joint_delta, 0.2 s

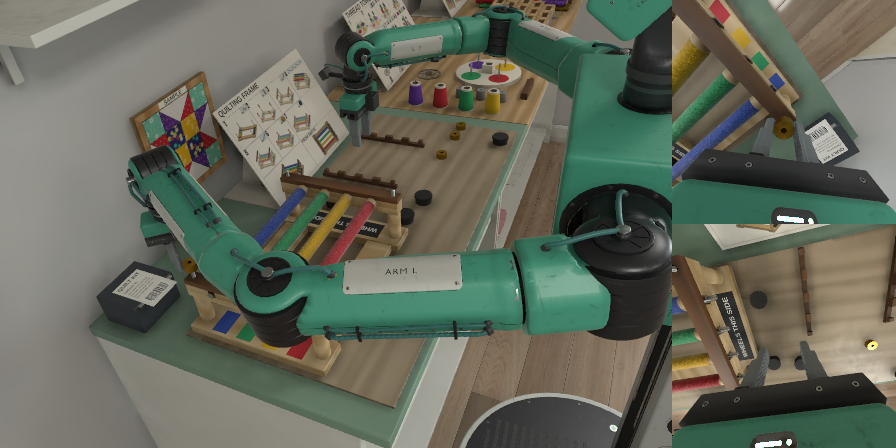R joints 85 54 -81 99 -92 95 -131, 604 -322 1013, 0 0 -100, -8 -100 0, 46. L joints 85 19 -77 53 79 -96 159, 779 173 996, 0 0 -100, 81 59 0, 29. Torso joints 646. Base. Camera 159 780 1677, 35 -71 -61, -92 -37 -10

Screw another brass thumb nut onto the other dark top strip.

R500500500499500500500500 L489500499499494511499490 B500500500
